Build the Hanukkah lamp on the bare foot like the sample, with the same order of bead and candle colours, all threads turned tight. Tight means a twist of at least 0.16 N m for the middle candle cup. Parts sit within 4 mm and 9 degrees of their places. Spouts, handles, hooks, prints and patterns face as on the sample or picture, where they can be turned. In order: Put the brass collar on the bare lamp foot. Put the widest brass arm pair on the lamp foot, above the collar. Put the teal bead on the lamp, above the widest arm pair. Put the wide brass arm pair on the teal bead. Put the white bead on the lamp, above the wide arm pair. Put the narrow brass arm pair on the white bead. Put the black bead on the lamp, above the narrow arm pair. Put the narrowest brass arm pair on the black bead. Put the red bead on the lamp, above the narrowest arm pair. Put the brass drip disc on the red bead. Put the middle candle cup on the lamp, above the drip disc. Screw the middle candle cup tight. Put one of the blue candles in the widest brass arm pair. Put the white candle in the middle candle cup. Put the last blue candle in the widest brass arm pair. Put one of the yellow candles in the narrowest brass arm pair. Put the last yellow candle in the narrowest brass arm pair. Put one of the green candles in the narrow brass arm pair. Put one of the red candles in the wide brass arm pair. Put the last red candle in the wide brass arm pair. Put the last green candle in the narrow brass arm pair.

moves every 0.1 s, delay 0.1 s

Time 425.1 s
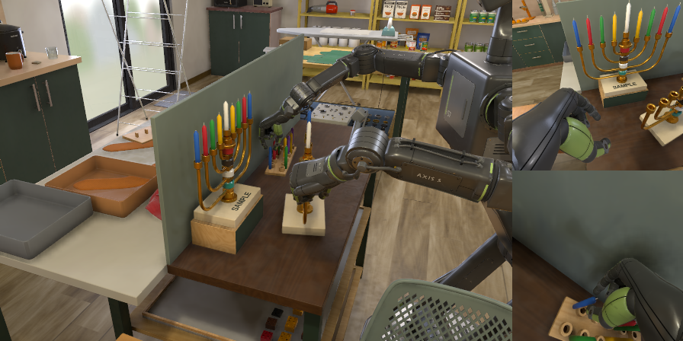C527 R508651607500600500405500532007t515530625i515562626m507544574r490540566l478539560e594581641 L527613456512586549597500476020t515477624i515429626m507457574r490460566l478461560e615582402

Ri501494500
R502501500t500505500i501494500
Rt500501499i500497499
Rt501506498i501494498l500500499
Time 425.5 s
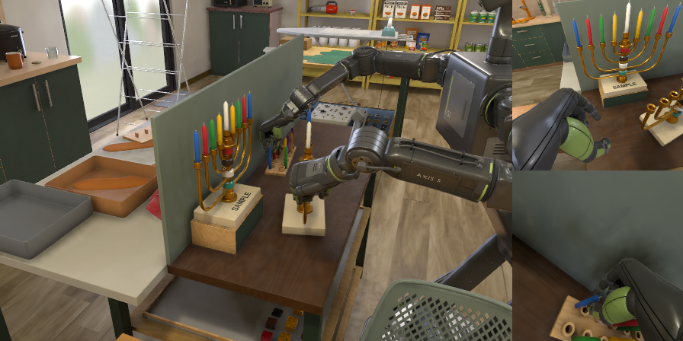C527 R508653607499600500405499532002t515534625i516557626m507544574r490540566l478539560e594582640 L527613456512586549597500476020t515477624i515429626m507457574r490460566l478461560e615582402

R501499501t501510496i501491496m500500497r500500497l501500497
Rt501512496i502490496
Rm500500497r500500497l501501497
Rm500500497r500500497l501501497
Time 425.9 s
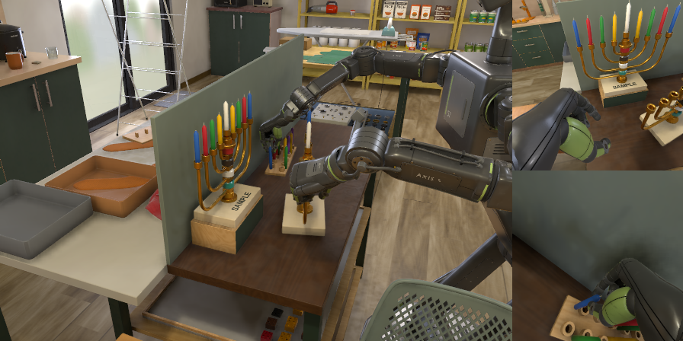C527 R508653607500600500405500532000t515535624i516556625m507544571r490540563l479539557e594582640 L527613456512586549597500476020t515477624i515429626m507457574r490460566l478461560e615582402

R501497500t501510497m500500497
R501489500i501489496m500500497r500500497l500500498
R501479499e499488500
R501471489500497500500m500500497r500501497l500500498
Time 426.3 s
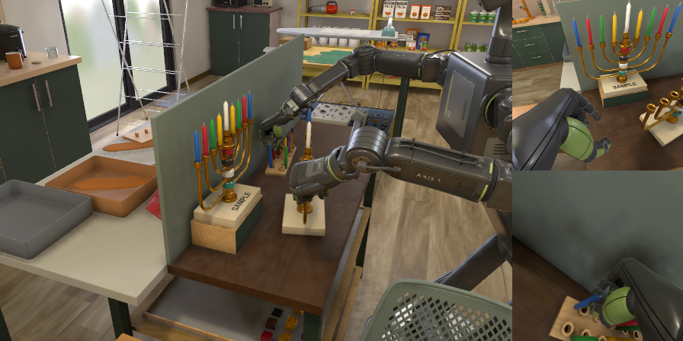C527 R508650606500600500405500532000t515535624i516556625m507544568r490540560l479540554e594581641 L527613456512586549597500476020t515477624i515429626m507457574r490460566l478461560e615582402

R503468477500493499500
R503468464500489500500m500500497r500501498l500501498
R503469456500487500500
R503471453499486500500
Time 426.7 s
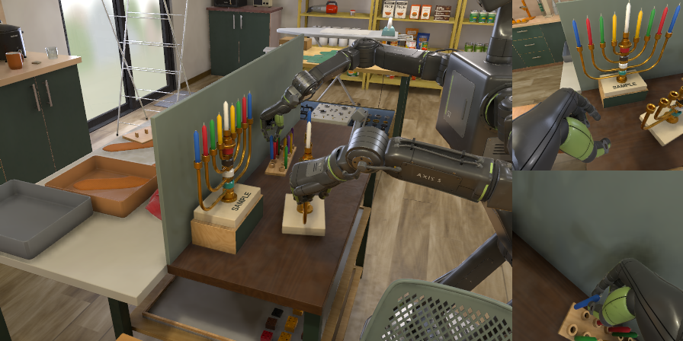C527 R509635592500600500402500518000t515535624i516556625m507544564r490541557l478541551e592573638 L527613456512586549597500476020t515477624i515429626m507457574r490460566l478461560e615582402

R504472452499486500500m500501498r500501499l500501499
R504473452500486500500
R504473452500486501500
R505473453499486501500r499501499
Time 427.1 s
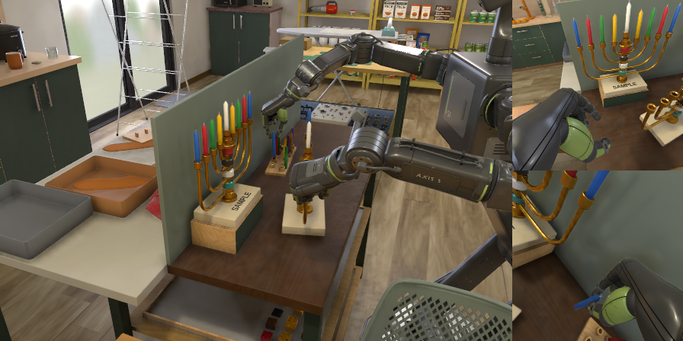C527 R510624571499600500400499497001t515535624i516556625m507545562r490542556l478542551e586568630 L527613456512586549597500476020t515477624i515429626m507457574r490460566l478461560e615582402

R506473454499486500500
R507473454499486500500
R509473453499485500500e489486475
R510474453499485500500
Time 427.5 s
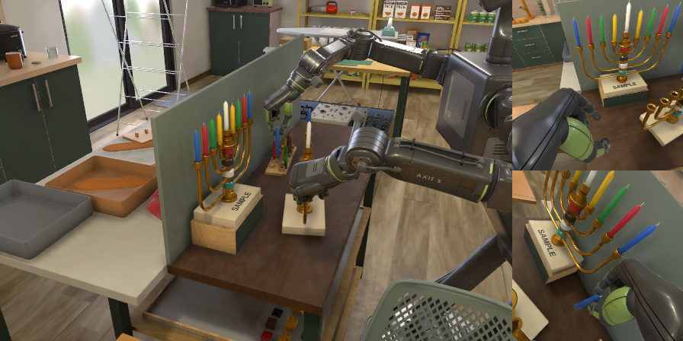C527 R512614553499600499402499478001t515535624i516556625m507545562r490543556l478542550e582565623 L527613456512586549597500476020t515477624i515429626m507457574r490460566l478461560e615582402

R511474453499486501500
R513474453499486501500
R514474454499486500500
R515475454499486500500
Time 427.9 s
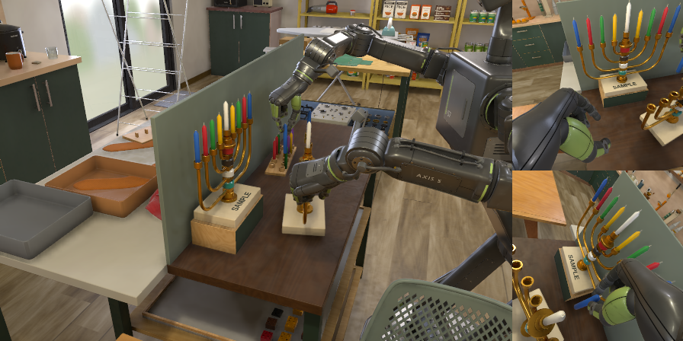C527 R518601529499600498411498455001t515535624i516556625m507545562r490543556l478542550e577558609 L527613456512586549597500476020t515477624i515429626m507457574r490460566l478461560e615581402

R516478453499487501500
R516483452499487501500
R516488451500489500500
R515497449500491500500
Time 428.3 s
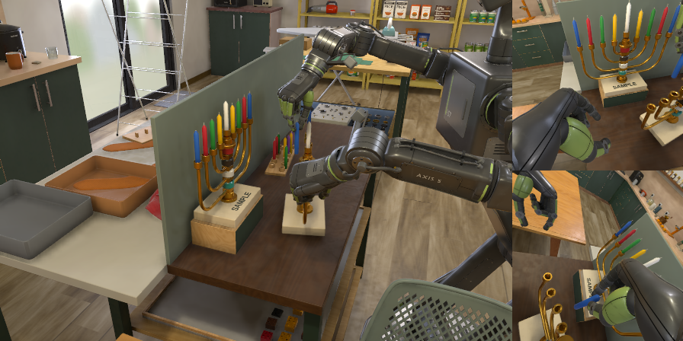C527 R523595510499600497420498440001t515535624i516556625m507545562r490543556l478542550e575556598 L527613456512586549597500476020t515477624i515429626m507457574r490460566l478461560e615581402

R513506452499493501500
R510512463
R507512476
R504507489
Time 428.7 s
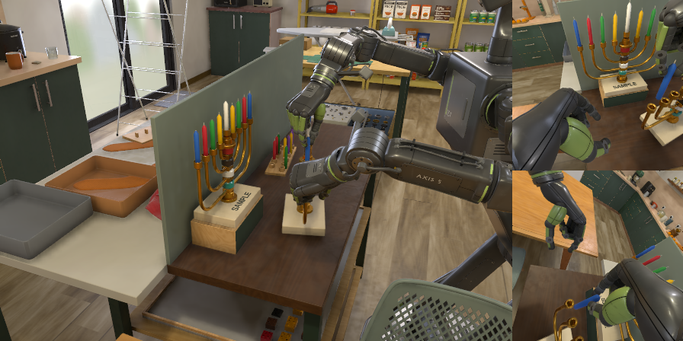C527 R528598490499600497425497434001t515535624i516556625m507545562r490543556l478542550e574558580 L527613456512586549597500476020t515477624i515429626m507457574r490460566l478461560e615581402

hold
hold
hold
hold
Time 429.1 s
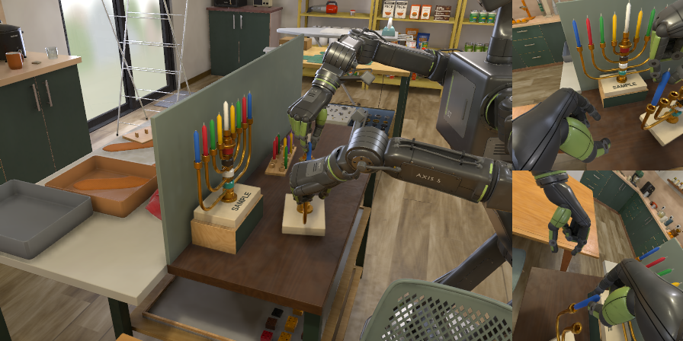C527 R528599490499600497425497434001t515535624i516556625m507545562r490543556l478542550e574558579 L527613456512586549597500476020t515477624i515429626m507457574r490460566l478461560e615581402

hold
hold
R502499502
hold
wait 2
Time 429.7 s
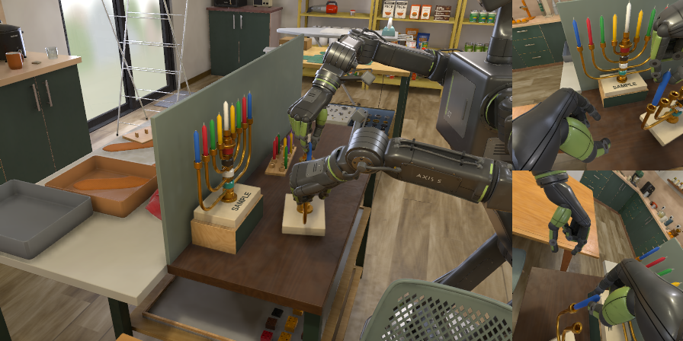C527 R528599490499600497425497434001t515535624i516556625m507545562r490543556l478542550e574558580 L527613456512586549597500476020t515477624i515429626m507457574r490460566l478461560e615581402

R501504501500500501500
R501509501500500502500
R501509501
R501506501
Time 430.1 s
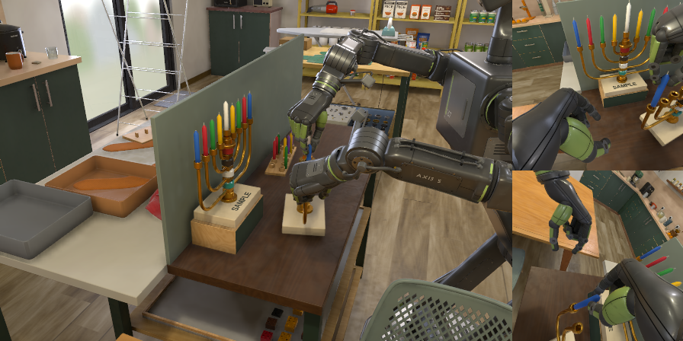C527 R528601490497600497425496434001t515535624i516556625m507545562r490543556l478542550e574559580 L527613456512586549597500476020t515477624i515429626m507457574r490460566l478461560e615581402

R501505501
R502505501
hold
R501502502
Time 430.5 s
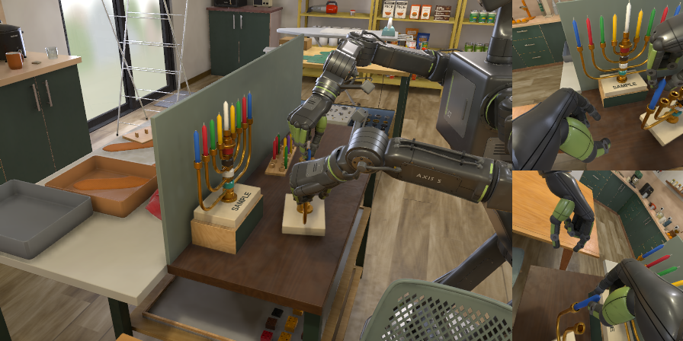C527 R528604489497600497425496434001t515535624i516556625m507545562r490543556l478542550e573560580 L527613456512586549597500476020t515477624i515429626m507457574r490460566l478461560e615581402

hold
hold
R501504501t502512497i502488496
R501507501t502513496i502487495
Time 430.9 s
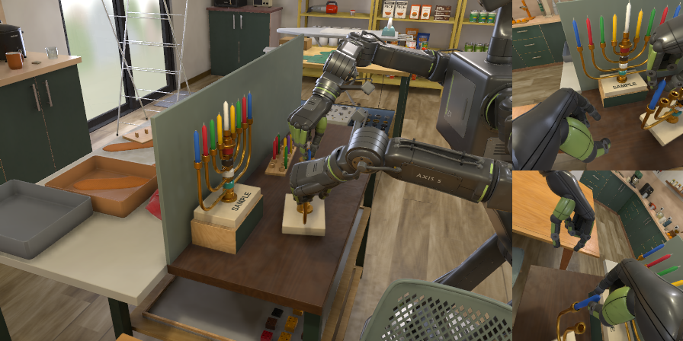C527 R528604490497600497425495434000t515535624i516556625m507545562r490543556l478542550e573560580 L527613456512586549597500476020t515477624i515429626m507457574r490460566l478461560e615582402

R502509501i502486495
R502509501t502513496
R501507502
R501505502
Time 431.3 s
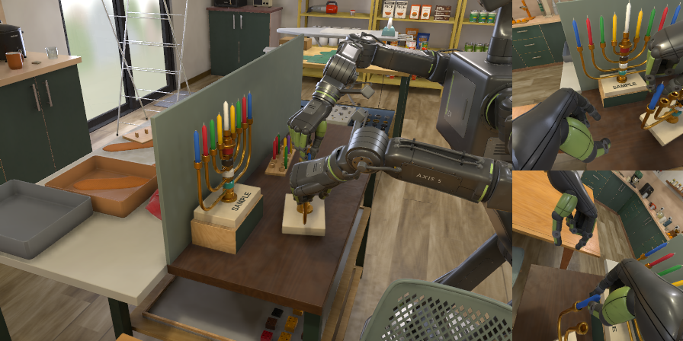C527 R528607489497600497425495434000t515536624i516556625m507545562r490543556l478542550e573561580 L527613456512586549597500476020t515477624i515429626m507457574r490460566l478461560e615582402

R501503501
R501501501
hold
hold
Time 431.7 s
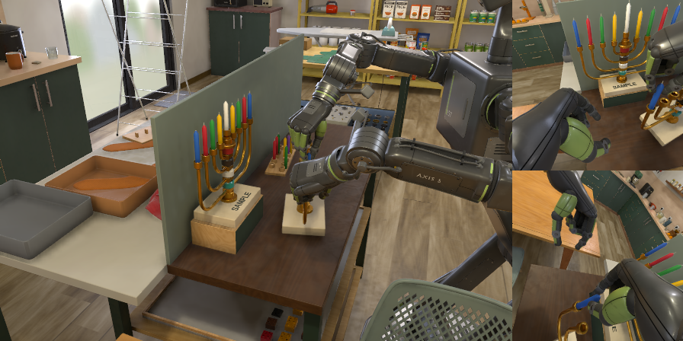C527 R528606489497600497425495434000t515535624i516556625m507545562r490543556l478542550e573561580 L527613456512586549597500476020t515477624i515429626m507457574r490460566l478461560e615582402

hold
R501499501
R501499501
hold
hold
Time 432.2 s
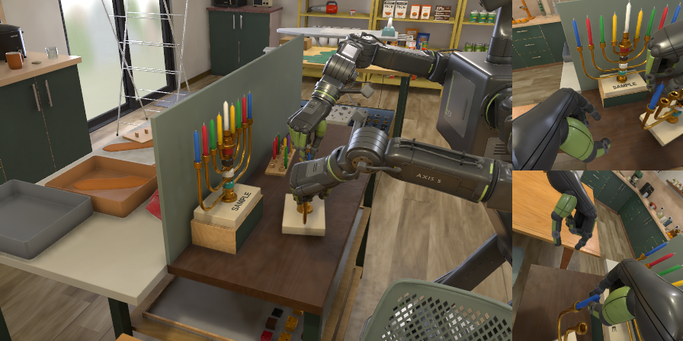C527 R528606489497600497425496434000t515535624i516556625m507545562r490543556l478542550e573561580 L527613456512586549597500476020t515477624i515429626m507457574r490460566l478461560e615582402

hold
R501499501
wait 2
Ri502487495
Rt501506498i501494498
Rt500499500i500501500
Rt500498500i500502500
Rt500496500i499504500
Rt500492500i499509500m500499503r500499502l500499502
Rm500499504r500499504l500499503
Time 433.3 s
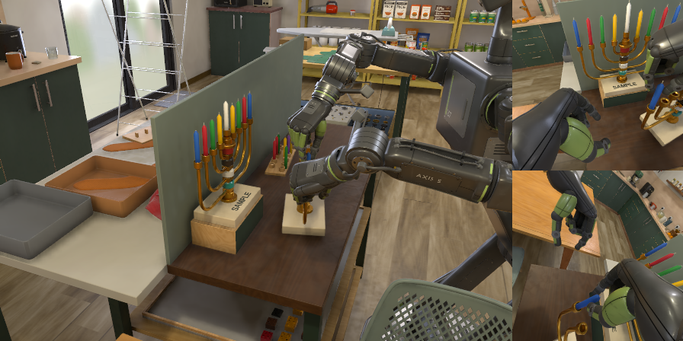C527 R528606489497600497425496434006t515531624i516560625m507545562r490542556l478542550e573561580 L527613456512586549597500476020t515477624i515429626m507457574r490460566l478461560e615582402

Rt500497500m499499508r500498507l501498506
Rm499500505l501499503
Rm500500503r500500502
Rm500500502r500500502l500500502
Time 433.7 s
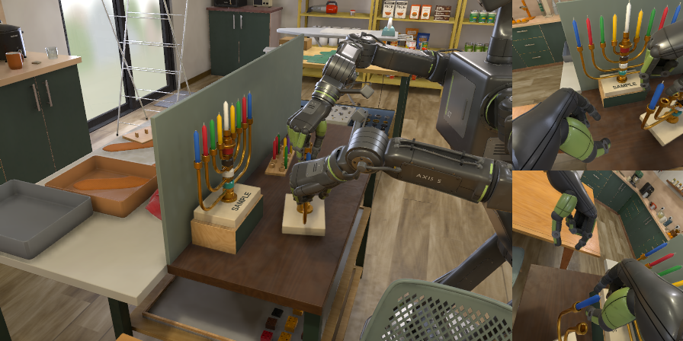C527 R528606489497600497425496434014t515527624i515567626m506544570r490540562l478540556e573561580 L527613456512586549597500476020t515477624i515429626m507457574r490460566l478461560e615581402

R502492502i500499500m500500502
R502483502m500500502r500500502
R501472503m500500502r500500502l501500502
R500462505m500500502
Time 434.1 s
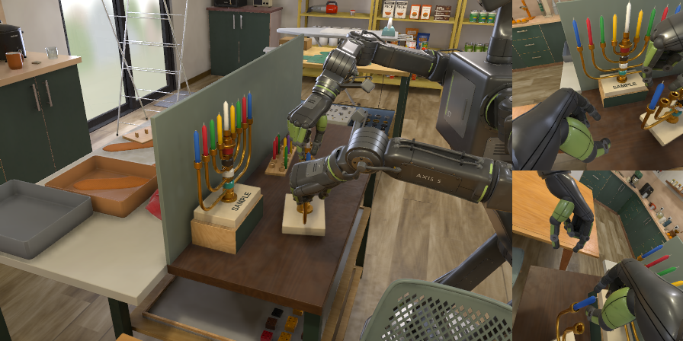C527 R528602490497600497425496434013t515527624i515567626m506543572r490540564l478540558e574560580 L527613456512586549597500476020t515477624i515429626m507457574r490460566l478461560e615581402

R499461516500502500500m500500502
R496469532500505500500r500500501l500499501
R492484546500507499500
R491499552500507499500
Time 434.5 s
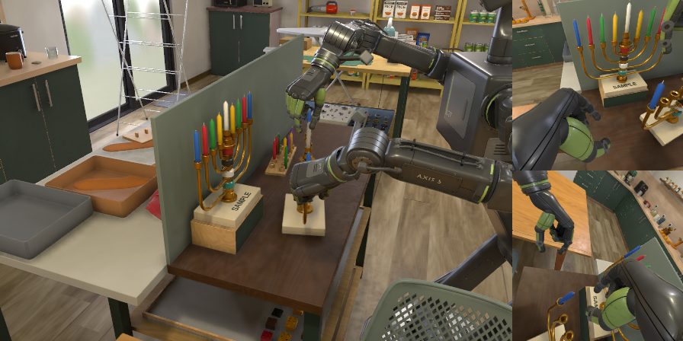C527 R526588499497600497422496438013t515527624i515567626m506543574r490540566l479539559e575553585 L527613456512586549597500476020t515477624i515429626m507457574r490460566l478461560e615581402

R491511553500508499500
R492516550501508500500
R492517549501507500500
R492517549500507499500
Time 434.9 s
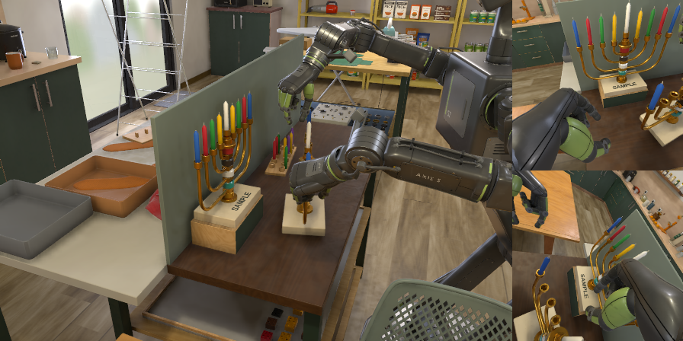C527 R522593521497600498415496447013t515527624i515567626m506543574r490540566l478539560e577554602 L527613456512586549597500476020t515477624i515429626m507457574r490460566l478461560e615582402

R492518550500507499500
R493518551501507500500
R494518551501507500500
R495518550500508499500
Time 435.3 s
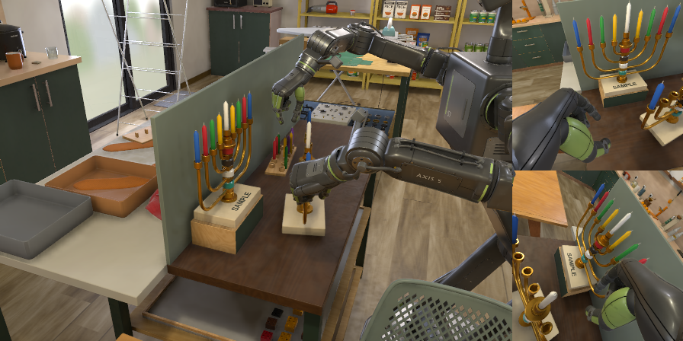C527 R518602545498600498409497458013t515527624i515567626m506543574r490540566l478539560e582560622 L527613456512586549597500476020t515477624i515429626m507457574r490460566l478461560e615581402

R497518549500508499500
R498518550500507500500
R501518551500507500500
R503518550501507500500
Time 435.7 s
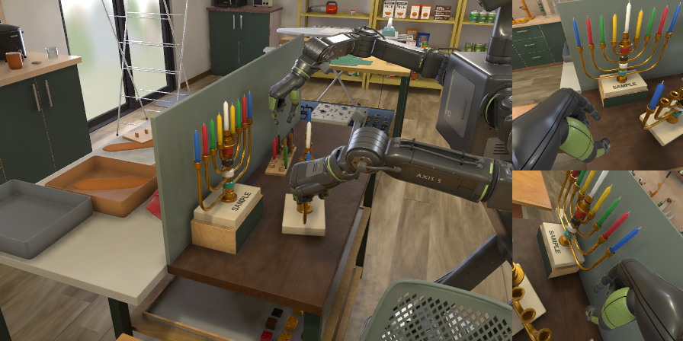C527 R516609564498600498406498467013t515527624i515567626m506543574r490540566l478539560e588565632 L527613456512586549597500476020t515477624i515429626m507457574r490460566l478461560e615582402

R505519550501508499500e521508525
R506520550500508499500e523506524
R508519549500507500500e524508523
R510519549500507500500
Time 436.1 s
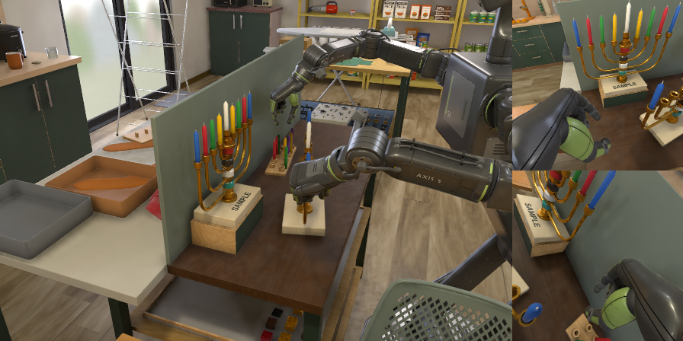C527 R519619588499600499402499479013t515527624i515567626m506543574r490540566l478539560e600569646 L527614456512586549597500476020t515477624i515429626m507457574r490460566l478461560e615582402

R511519549500507500500
R511520549501507499500
R511520549501508499500
R511520548500508500500
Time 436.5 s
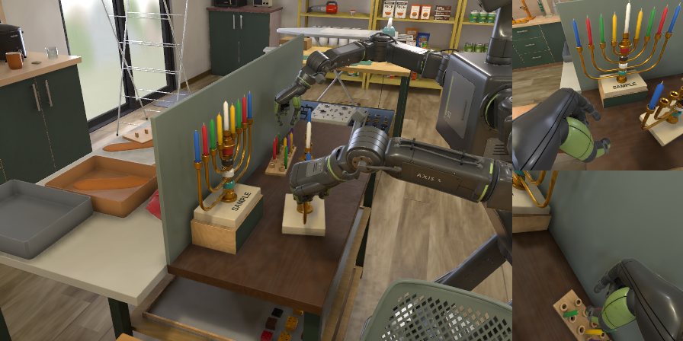C527 R523627607499600500401499489013t515527624i515567626m506543574r490540566l478539560e609573653 L527613456512586549597500476020t515477624i515429626m507457574r490460566l478461560e615582402

R511520548500507500500
R511521549500507499500
R510522547500507499500
R510523544501507500500
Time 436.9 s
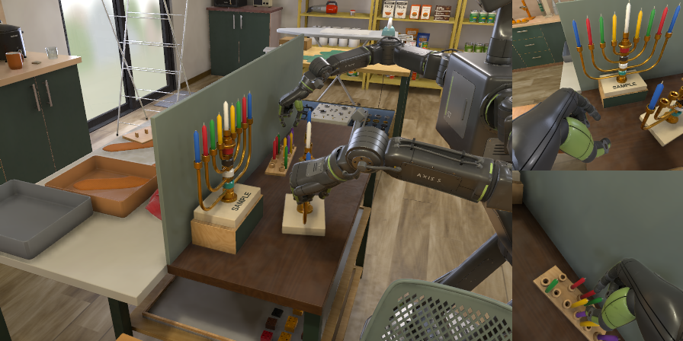C527 R527637630500600499400500501013t515527624i515567626m506543574r490540566l478539560e622578659 L527613456512586549597500476020t515477624i515429626m507457574r490460566l478461560e615582402

R508524533501505500500e510503504
R505523517500503500500
R502517506
hold
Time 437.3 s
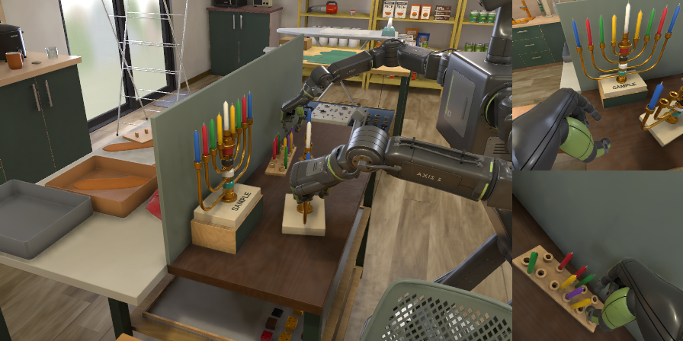C527 R530647640500600500400500506013t515527624i515567626m506543574r490540566l478539560e625580660 L527613456512587549597500476020t515477624i515429626m507457574r490460566l478461560e615582402

hold
hold
hold
R501499500
hold
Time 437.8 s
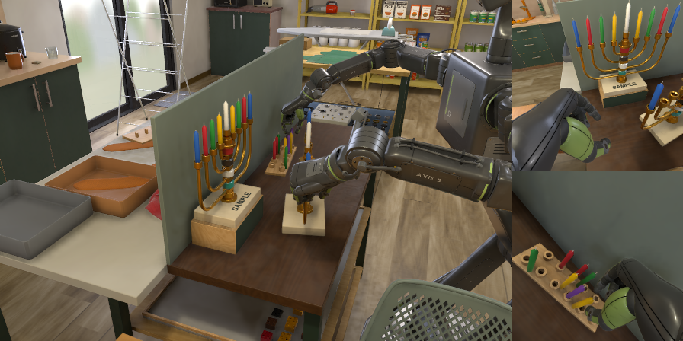C527 R530647639500600500400500507013t515527624i515567626m506543574r490540566l478539560e625580660 L527613456512586549597500476020t515477624i515429626m507457574r490460566l478461560e615582402

hold
R501499499
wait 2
R501500500t500501500i500498500
R501505500t500504500i500494500
R501510501t500504500
R500511501t500504500i501494500
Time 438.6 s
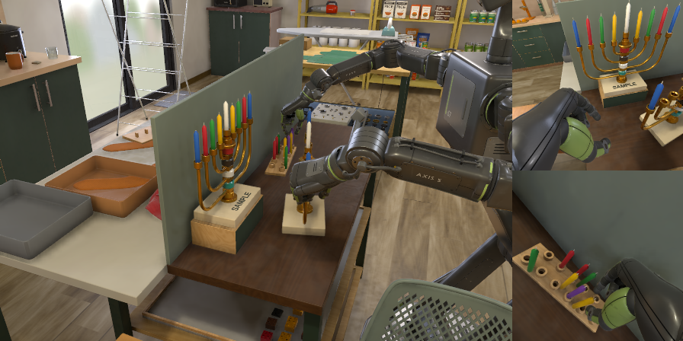C527 R530649639500600500400500507010t515528624i515564626m506543574r490540566l478539560e624580660 L527613456512586549597500476020t515477624i515429626m507457574r490460566l478461560e615582402

R500509501t500504500i501494500
R501505500t500504500i501494500
Rt500504500i501494500
Rt500501500i500497499
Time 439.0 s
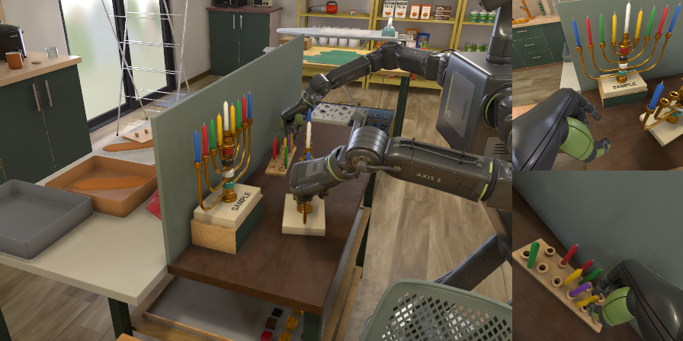C527 R529653640500600500400500506002t515533624i516557626m506543574r490540566l478539560e623581660 L527613456512586549597500476020t515477624i515429626m507457574r490460566l478461560e615582402

Rt500506498i501493497m500500499r500500498l501501499
R501500500t501511496i502489495m500500497r500500497l501500497
Rr500500497l501500497
R501498500t501511497m500500497r500500497l501500497
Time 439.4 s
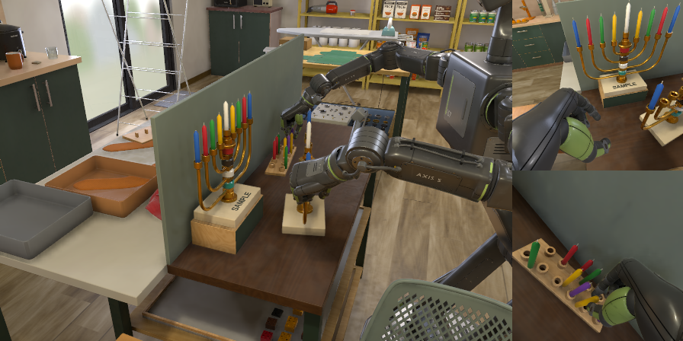C527 R529653640500600500400500506000t515534624i517555625m506543572r490540564l479539558e623581660 L527613456512586549597500476020t515477624i515429626m507457574r490460566l478461560e615582402

R501489500m500500497r500500497
R502479498m500500497r500500497l500500498
R506472491m500500497r500500497l500500498
R512470482
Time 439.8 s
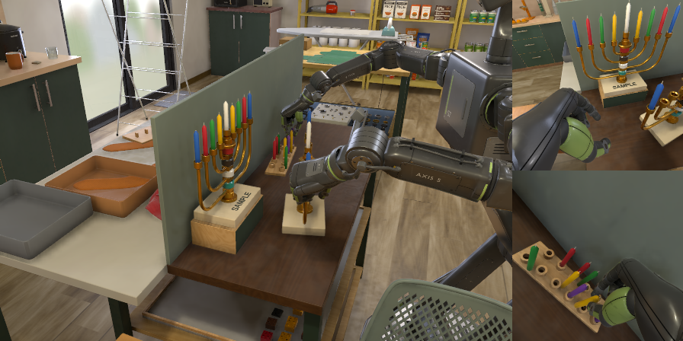C527 R529649639500600500400500507000t515534624i517555625m507543569r490540561l479539555e624580660 L527613456512586549597500476020t515477624i515429626m507457574r490460566l478461560e615582402

R518469471t502511497m500500497r500501497l500501498
R522471463
R524473461m500500497l500501498
R524474460500500499500
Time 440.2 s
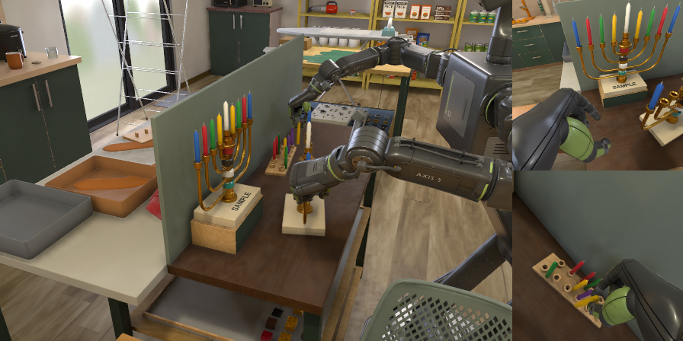C527 R537635626500600500400500507000t515534624i517555625m507543565r490541558l479540552e629577662 L527613456512586549597500476020t515477624i515429626m507457574r490460566l478461560e615582402

R525475460m500501498r500501499l500501499
R524474460e491490496
R523474459e487487495
R520474457t502510497m500501500r500501499
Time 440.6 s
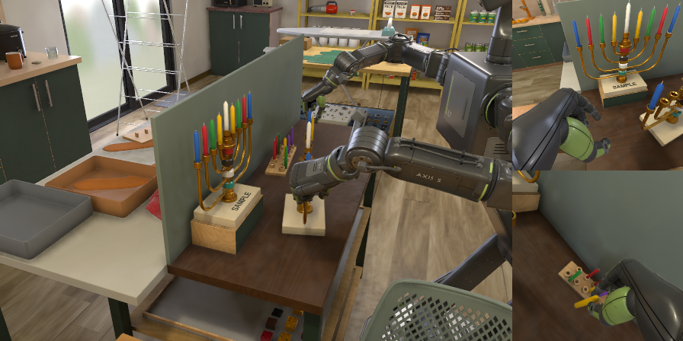C527 R548624608500600500400500507001t515534624i517555625m507544563r490542557l478541551e626573661 L527613456512586549597500476020t515477624i515429626m507457574r490460566l478461560e615581402

R516475456500500499500
R511475455
R505475454
R500475453
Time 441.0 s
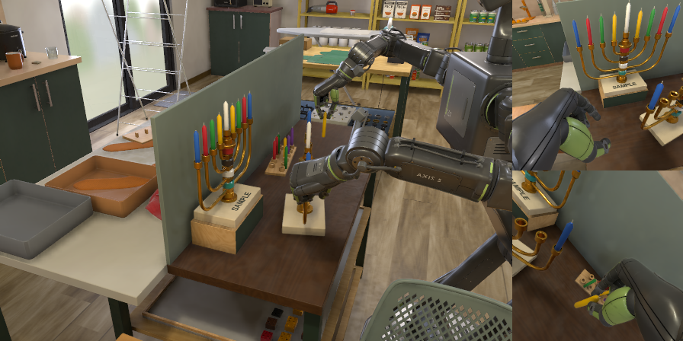C527 R553614589501600500400501507001t515534624i517555625m507545563r490542556l478541551e612567654 L527613456512586549597500476020t515477624i515429626m507457574r490460566l478461560e615582402

R495476454500500499500
R490478454e460478462
R484479455
R480480456
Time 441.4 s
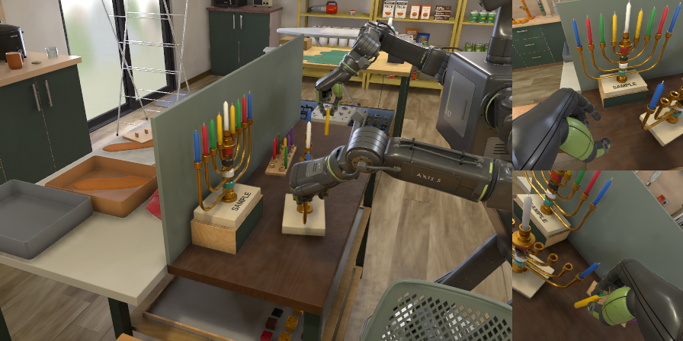C527 R550604569502600500400502507001t515534624i517555625m507545563r490542556l478541551e595558638 L527613456512586549597500476020t515477624i515429626m507457574r490460566l478461560e615582402

R478481456t503511497r499501500l500501500
R477483457
R477487458
R478493460500500500500
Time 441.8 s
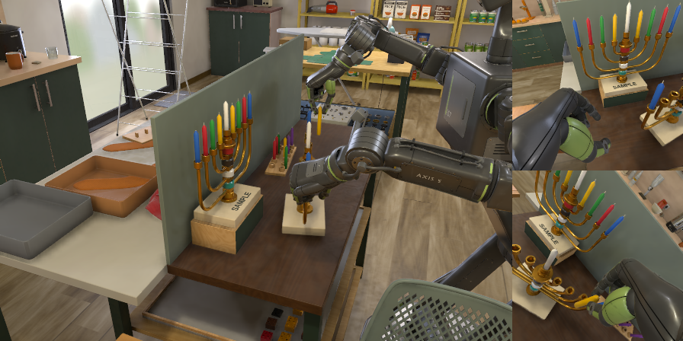C527 R541597552503600500400503507001t516534624i517555625m507545563r490543556l478542551e586554624 L527613456512586549597500476020t515477624i515429626m507457574r490460566l478461560e615582402

R485504472
R493513486
R498511497
hold
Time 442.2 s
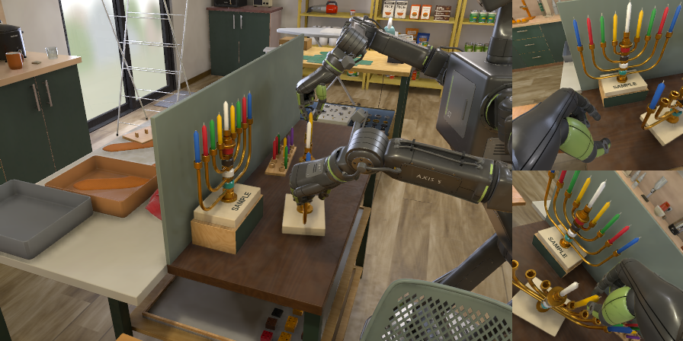C527 R534599538504600501400504507001t516534624i517556625m507545563r489543556l478542551e579555611 L527614456512586549597500476020t515477624i515429626m507457574r490460566l478461560e615582402

hold
hold
hold
hold
